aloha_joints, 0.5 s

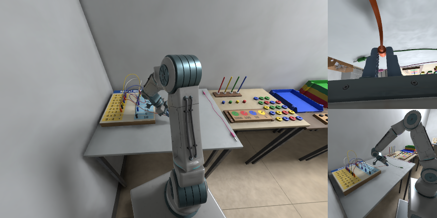R joints 14 25 16 112 -39 76 -33, 437 -128 58, -37 -53 -76, 82 -57 0, 12. Torso joints 370. Base. Head -23 43. Camera 0 117 587, 67 -29 -68, -39 -92 0
[0.248, 0.432, 0.280, 1.952, -0.684, 1.333, -0.568, 0.11, 0.370, 0.000, 0.000, 0.000, -0.406, 0.749]

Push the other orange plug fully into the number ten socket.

[0.516, 0.310, 0.377, 1.779, -0.222, 1.126, -1.083, 0.00, 0.370, 0.000, 0.000, 0.000, -0.406, 0.749]
